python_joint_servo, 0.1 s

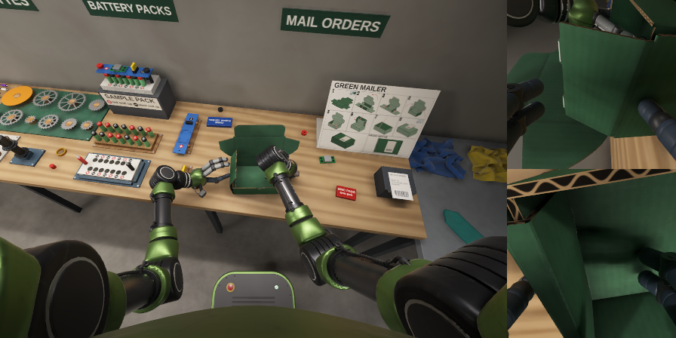R joints -21 11 80 -39 -94 -63, 556 -116 20, 26 4 -97, 4 100 6, 85, tips 0 -51 146, 12 51 147, -12 51 147. L joints 14 2 81 49 -80 -91, 536 109 107, 36 -93 -2, 0 2 -100, 86, tips 0 52 145, 12 -51 146, -12 -51 146. Torso joints 749. Base. Head 0 60. Camera 95 0 878, 50 0 -87, 0 -100 0
right.servo_j([-0.373, 0.197, 1.391, -0.682, -1.645, -1.093])
right.gripper.move(0.085)
right.move_thumb(0.000, -0.051, 0.146)
right.move_index(0.012, 0.051, 0.147)
right.move_middle(-0.012, 0.051, 0.147)
left.servo_j([0.246, 0.038, 1.419, 0.863, -1.399, -1.580])
left.gripper.move(0.086)
left.move_thumb(0.000, 0.052, 0.145)
left.move_index(0.012, -0.051, 0.146)
left.move_middle(-0.012, -0.051, 0.146)
torso.move(0.749)
base.move(0.000, 0.000, 0.000)
head.move(0.001, 1.050)

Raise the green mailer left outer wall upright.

right.servo_j([-0.392, 0.210, 1.332, -0.712, -1.636, -1.055])
right.gripper.move(0.089)
right.move_thumb(0.000, -0.050, 0.146)
right.move_index(0.012, 0.061, 0.148)
left.servo_j([0.266, 0.051, 1.287, 0.977, -1.380, -1.682])
left.gripper.move(0.083)
left.move_thumb(0.000, 0.049, 0.146)
left.move_index(0.012, -0.050, 0.147)
left.move_middle(-0.012, -0.050, 0.146)
torso.move(0.748)
